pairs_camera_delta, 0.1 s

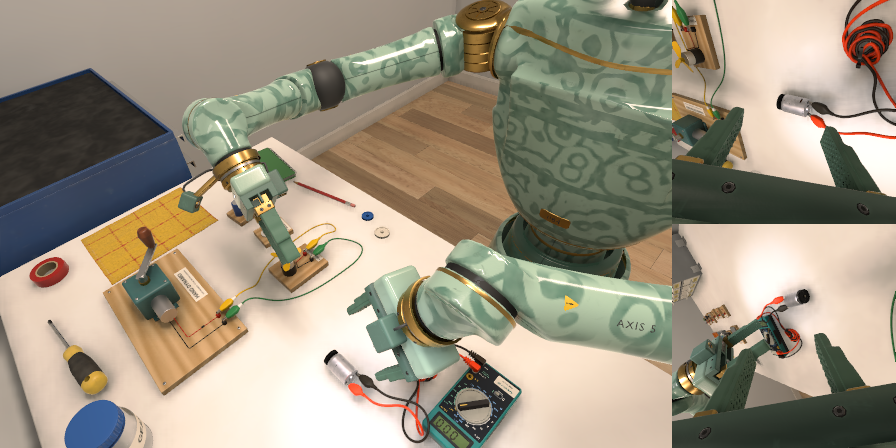R -69 42 562, 49 87 0, -22 12 97, 60. L 46 150 513, -38 44 82, 40 87 -29, 78. Camera 572, -8 -72 -69

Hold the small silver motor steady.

R: position x=+0 y=+0 z=+0 | L: position x=-4 y=+3 z=+1 rotation rx=+3.5 ry=-3.7 rz=-8.1
